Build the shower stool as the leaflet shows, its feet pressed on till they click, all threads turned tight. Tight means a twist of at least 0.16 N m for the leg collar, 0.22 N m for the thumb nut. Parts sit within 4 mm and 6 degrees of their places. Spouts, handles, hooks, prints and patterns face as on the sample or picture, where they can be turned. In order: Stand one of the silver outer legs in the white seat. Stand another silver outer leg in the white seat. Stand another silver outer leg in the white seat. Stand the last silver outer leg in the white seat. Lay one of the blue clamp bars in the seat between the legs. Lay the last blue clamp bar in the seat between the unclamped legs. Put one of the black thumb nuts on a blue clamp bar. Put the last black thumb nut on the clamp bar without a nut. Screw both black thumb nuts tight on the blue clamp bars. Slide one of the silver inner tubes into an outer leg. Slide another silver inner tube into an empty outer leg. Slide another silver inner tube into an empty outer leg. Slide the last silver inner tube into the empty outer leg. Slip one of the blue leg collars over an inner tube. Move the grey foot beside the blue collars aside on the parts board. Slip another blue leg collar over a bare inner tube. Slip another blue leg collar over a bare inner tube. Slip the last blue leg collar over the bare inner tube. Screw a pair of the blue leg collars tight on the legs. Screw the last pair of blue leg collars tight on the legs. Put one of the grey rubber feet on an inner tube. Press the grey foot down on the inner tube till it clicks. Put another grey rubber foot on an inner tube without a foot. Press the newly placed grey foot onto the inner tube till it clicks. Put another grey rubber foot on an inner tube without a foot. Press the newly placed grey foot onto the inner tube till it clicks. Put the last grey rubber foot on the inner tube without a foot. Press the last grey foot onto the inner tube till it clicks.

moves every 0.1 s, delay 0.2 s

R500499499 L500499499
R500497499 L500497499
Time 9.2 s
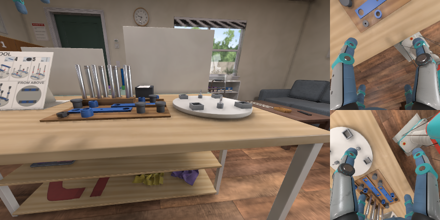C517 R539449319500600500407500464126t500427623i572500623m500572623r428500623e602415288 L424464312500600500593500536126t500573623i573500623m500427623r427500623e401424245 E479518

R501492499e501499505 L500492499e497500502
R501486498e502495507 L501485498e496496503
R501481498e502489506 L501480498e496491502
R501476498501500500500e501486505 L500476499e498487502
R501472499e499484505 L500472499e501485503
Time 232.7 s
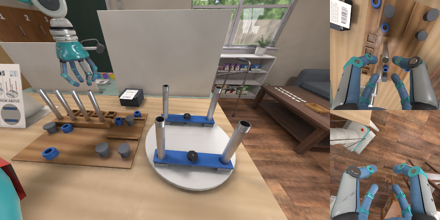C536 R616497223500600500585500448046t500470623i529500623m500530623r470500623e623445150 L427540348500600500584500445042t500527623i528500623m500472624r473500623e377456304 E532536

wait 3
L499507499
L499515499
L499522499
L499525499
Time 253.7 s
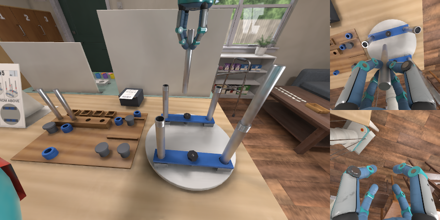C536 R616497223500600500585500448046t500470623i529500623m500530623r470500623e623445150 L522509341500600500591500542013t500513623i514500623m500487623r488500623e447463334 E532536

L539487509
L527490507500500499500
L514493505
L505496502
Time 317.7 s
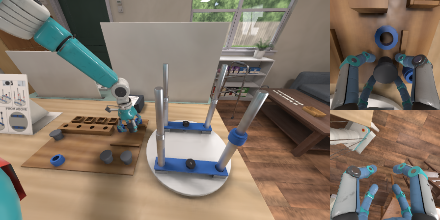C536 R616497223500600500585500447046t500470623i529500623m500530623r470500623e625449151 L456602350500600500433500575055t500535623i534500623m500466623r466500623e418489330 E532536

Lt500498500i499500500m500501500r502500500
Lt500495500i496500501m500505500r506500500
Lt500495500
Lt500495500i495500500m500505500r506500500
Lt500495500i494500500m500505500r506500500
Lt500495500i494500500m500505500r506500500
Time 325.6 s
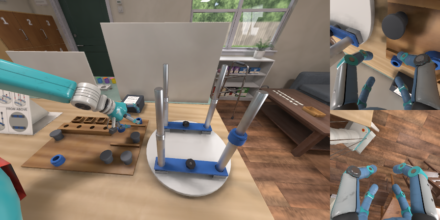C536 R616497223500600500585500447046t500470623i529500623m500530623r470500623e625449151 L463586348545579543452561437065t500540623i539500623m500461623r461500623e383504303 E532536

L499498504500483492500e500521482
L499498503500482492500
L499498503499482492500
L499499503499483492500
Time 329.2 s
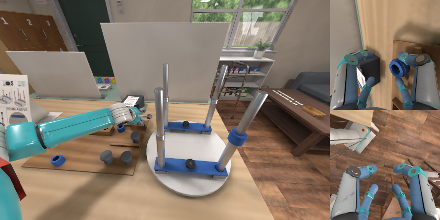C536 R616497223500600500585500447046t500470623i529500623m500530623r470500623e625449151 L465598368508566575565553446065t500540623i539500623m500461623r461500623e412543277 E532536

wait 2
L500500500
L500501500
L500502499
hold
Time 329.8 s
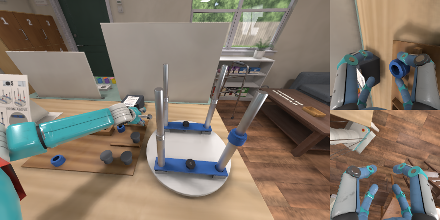C536 R616497223500600500585500447046t500470623i529500623m500530623r470500623e625449151 L465599368508566575565553446065t500540623i539500623m500461623r461500623e412543278 E532536

hold
L500500500
hold
L500499500
Lt500496500i496500500m500504500r504500500
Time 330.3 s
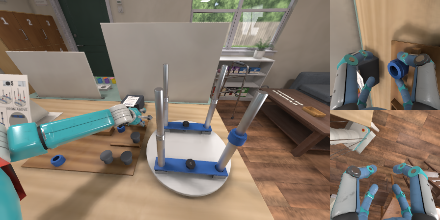C536 R616497223500600500585500447046t500470623i529500623m500530623r470500623e625449151 L465599368508566575565554446065t500540623i539500623m500461623r461500623e412544277 E532536

Lt500489500i489500500m500512500r511500500
Lt500496500i497500500m500503500r503500500
Lt500496500i493500499m500506499r507500499
Lt500494498i490500497m500509497r512500497
Lt500490497i486500495m500513496r516500495
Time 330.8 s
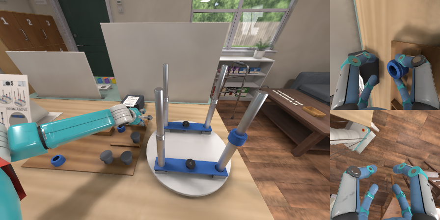C536 R616497223500600500585500447046t500470623i529500623m500530623r470500623e625449151 L465599368508566575565553446054t500534623i533500623m500467623r465500623e412544277 E532536

L500497500i490500497r513500496
L500489500t500488497i492500498m500509498r515500496
L500477501m500505499
L503464499500501500500e487493506
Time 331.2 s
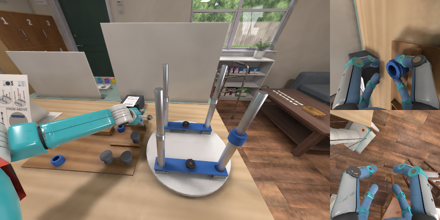C536 R616497223500600500585500447046t500470623i529500623m500530623r470500623e625449151 L465599368508566575565553446041t500533623i521500619m500479619r468500622e412544277 E532536

L507454495500503500500r516500495e484491508
L511449491500505500500e485492507
L513448488500506500500e489492508
L515447488500506500500e492492511
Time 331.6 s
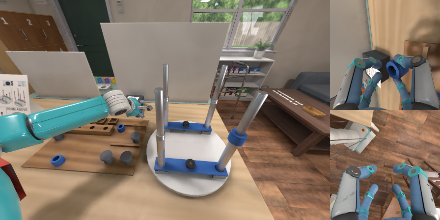C536 R616497223500600500585500447046t500470623i529500623m500530623r470500623e625449151 L467583366511566574563553444036t500532623i517500619m500482619r467500623e407541279 E532536

L516447489501506500500e495491514
L516447490501506500500e498491517
L516447491500506500500e502491520
L516447492500507499500e505490523
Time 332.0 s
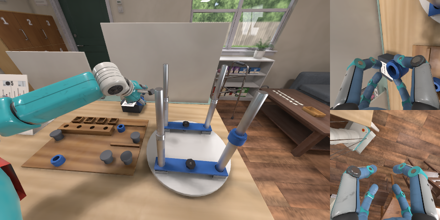C536 R616497223500600500585500447046t500470623i529500623m500530623r470500623e625449151 L474561361518565573558554438036t500532623i517500619m500482619r467500623e403538284 E532536

L516447492500507500500e508489525
L516447493500506500500e513487527
L517447493500506500500e517486529
L517447494500507500500e519484531
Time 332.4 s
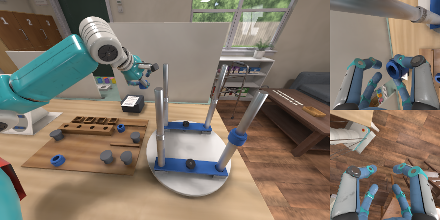C536 R616497223500600500585500447046t500470623i529500623m500530623r470500623e625449151 L481538358525565571551554433036t500532623i517500619m500482619r467500623e405533294 E532536

L518448494500507500500e522482532
L526453493499509499500
L534461493499512499500
L540476494500515500500
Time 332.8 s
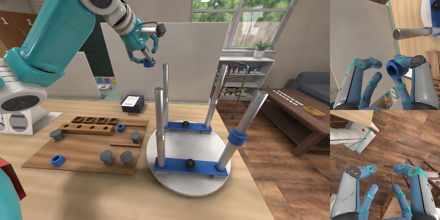C536 R616497223500600500585500447046t500470623i529500623m500530623r470500623e625449151 L491514355534566567542553427036t500532623i517500619m500482619r467500623e417524310 E532536

L543489496501517500500
L547498497500518500500
L550502498500518500500
L552503498500519500500
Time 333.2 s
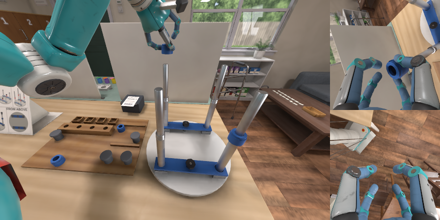C536 R616497223500600500585500447046t500470623i529500623m500530623r470500623e625449151 L507508353547566559526554420036t500532623i517500619m500482619r467500623e426520316 E532536

L551503498500519500500
L548503497501518499500
L544503496501517499500
L535502495500514500500
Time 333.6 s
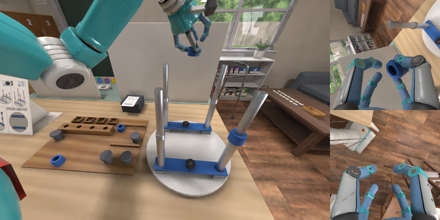C536 R616497223500600500585500447046t500470623i529500623m500530623r470500623e625449151 L532510352563566542500553415036t500532623i517500619m500482619r467500623e441517319 E532536

L523500495500509500500
L511499497500505500500
hold
hold
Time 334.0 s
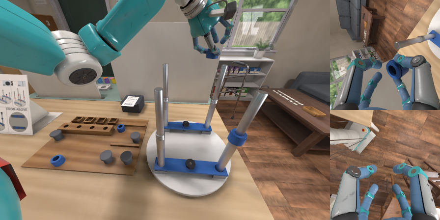C536 R616497223500600500585500447046t500470623i529500623m500530623r470500623e625449151 L543511350568566532488553416036t500532623i517500619m500482619r467500623e447515320 E532536

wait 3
L499499499
hold
L499499499
hold
hold
L507500497500500499500
L516501494
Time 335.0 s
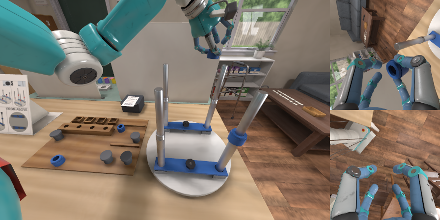C536 R616497223500600500585500447046t500470623i529500623m500530623r470500623e625449151 L543511350568566532487553416036t500532623i517500619m500482619r467500623e447515320 E532536

L522503492501500499500
L522504492501500498500
L515507494
L507508496
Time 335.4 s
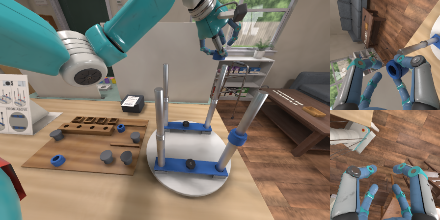C536 R616497223500600500585500447046t500470623i529500623m500530623r470500623e625449151 L549512348569565532488554417036t500532623i517500619m500482619r467500623e452515319 E532536

L501505498
hold
hold
L500499500
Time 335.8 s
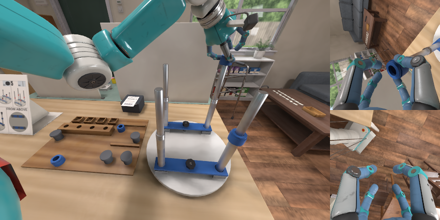C536 R616497223500600500585500447046t500470623i529500623m500530623r470500623e625449151 L553515347570564532489554417036t500532623i517500619m500482619r467500623e454517317 E532536

hold
hold
L499500499
L499503499
L499505499
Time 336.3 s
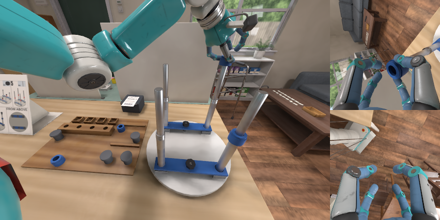C536 R616497223500600500585500447046t500470623i529500623m500530623r470500623e625449151 L553516347570564532489554417036t500532623i517500619m500482619r467500623e454517317 E532536

L500504500
L500504500
L500504499
L499502499
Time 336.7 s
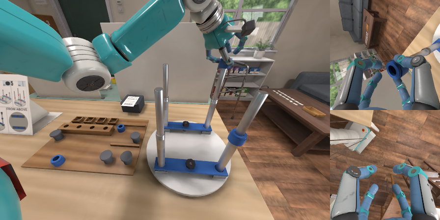C536 R616497223500600500585500447046t500470623i529500623m500530623r470500623e625449151 L553518347570564532489554417036t500532623i517500619m500482619r467500623e454518316 E532536

L499500499
hold
hold
L500508499
L500520500
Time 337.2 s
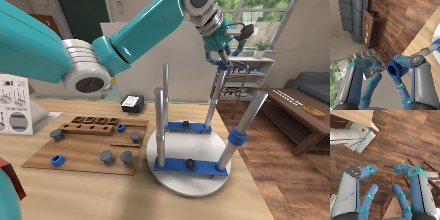C536 R616497223500600500585500447046t500470623i529500623m500530623r470500623e625449151 L553519347570564532489554417036t500532623i517500619m500482619r467500623e453519316 E532536

L499534500e491513491
L499543500e490516488
L499544500e492516487
L500539499e495514488
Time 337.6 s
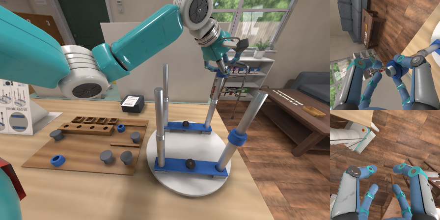C536 R616497223500600500585500447046t500470623i529500623m500530623r470500623e625449151 L553528347570564532489554417036t500532623i517500619m500482619r467500623e451522313 E532536

L500530499e496510491
L499521499
L499510499
L499503499
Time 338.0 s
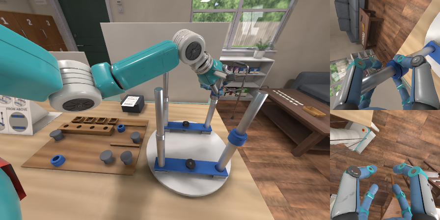C536 R616497223500600500585500447046t500470623i529500623m500530623r470500623e625449151 L553545347570564532489554417036t500532623i517500619m500482619r468500623e449528308 E532536

hold
hold
hold
L500500500
L500502500
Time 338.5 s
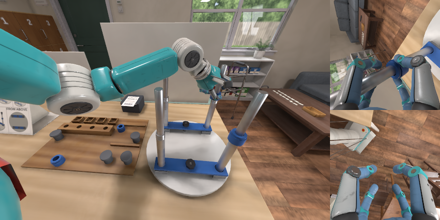C536 R616497223500600500585500447046t500470623i529500623m500530623r470500623e625449151 L553548347570564532489554417036t500532623i517500619m500482619r468500623e448529307 E532536

L500503499
L499504499
L500504500
L500503500
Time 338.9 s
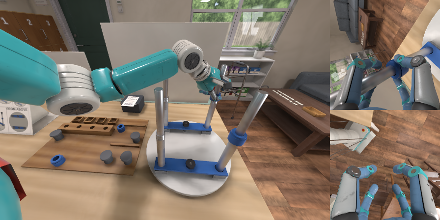C536 R616497223500600500585500447046t500470623i529500623m500530623r470500623e625449151 L553549347570564532489554417036t500532623i517500619m500482619r468500623e449529307 E532536

L499503499
L499503500501500501500
L499504500
L499499500500500500500
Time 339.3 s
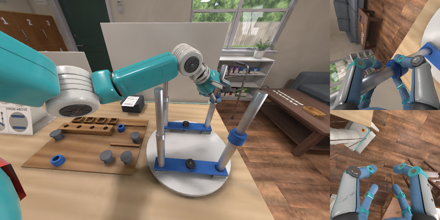C536 R616497223500600500585500447046t500470623i529500623m500530623r470500623e625449151 L553551347570563532489554417036t500532623i517500619m500482619r468500623e448530307 E532536

hold
hold
hold
hold
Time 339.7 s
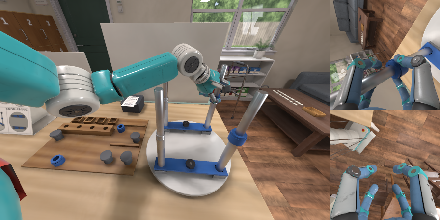C536 R616497223500600500585500447046t500470623i529500623m500530623r470500623e625449151 L553551347570564532489554417036t500532623i517500619m500482619r468500623e448530306 E532536

Lr515501496
Lt500491497r512500497
Lt500497499r505500499
L499499500501500501500t500501500i501500500m500499500r499500500
L499499500502501501500t500502500i502500500m500498500r498500500
L499498500t500503500i504500500m500496500r497500500
L493493497500500500500t500503500i505500501m500495501r496500500
L485485494499499499500t500507500i516500503m500485503r493500500
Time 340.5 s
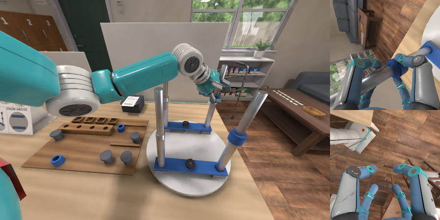C536 R616497223500600500585500447046t500470623i529500623m500530623r470500623e625449151 L553551347570564532487555418040t500535623i518500619m500481619r467500623e448530307 E532536

L475476489499499499500t500505500i516500504m500484504r496500500
L466470486499498500500t500502500i514500503m500486503r497500500
L464472485499493500500i509500501
L465478486500486500500t500499500i505500501m500495501
